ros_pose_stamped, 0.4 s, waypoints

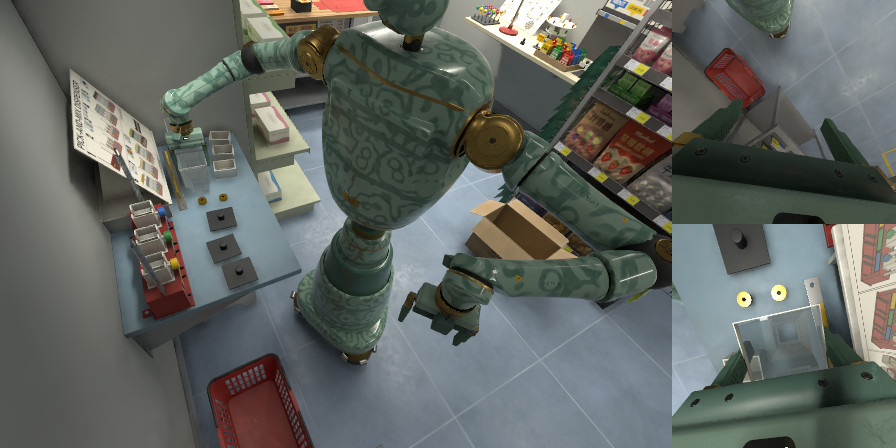R 315 -565 875, 10 23 -97, 91 -41 0, 90. L 295 357 1025, 0 -1 -100, -34 94 -1, 110. Base. Camera 679 347 1680, -52 -37 -77, -68 73 10
right_pose: {position: {x: 0.3150, y: -0.5649, z: 0.8753}, orientation: {x: -0.833, y: -0.539, z: -0.106, w: 0.069}}
right_gripper: {position: 0.0895}
left_pose: {position: {x: 0.2951, y: 0.3569, z: 1.0251}, orientation: {x: 0.174, y: -0.985, z: 0.003, w: 0.001}}
left_gripper: {position: 0.1100}
base: {forward: 0.0000, left: 0.0000, turn_left: 0.000}

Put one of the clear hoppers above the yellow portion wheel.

right_pose: {position: {x: 0.3381, y: -0.5226, z: 0.9224}, orientation: {x: -0.831, y: -0.542, z: -0.105, w: 0.068}}
right_gripper: {position: 0.0794}
left_pose: {position: {x: 0.2949, y: 0.3573, z: 1.0251}, orientation: {x: 0.174, y: -0.985, z: 0.003, w: 0.000}}
